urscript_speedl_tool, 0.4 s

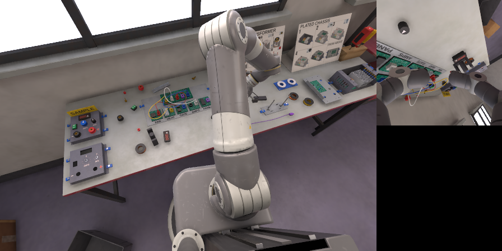R 173 699 515, -63 75 -22, -22 -44 -87, 25, tips 0 -25 158, 30 125 157, 0 23 160, -30 125 157. Base. Camera 853, 0 87 50, 100 0 0

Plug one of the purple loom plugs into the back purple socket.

speedl(in_tool([0.150, 0.007, 0.018, -0.07, -0.06, -1.05]), a=5)
rq_move(214)
set_thumb([0.000, 0.000, 0.000])
set_index([0.000, 0.000, 0.000])
set_middle([0.000, 0.000, 0.000])
set_ring([0.000, 0.000, 0.000])
set_base([0.000, 0.000, 0.000])
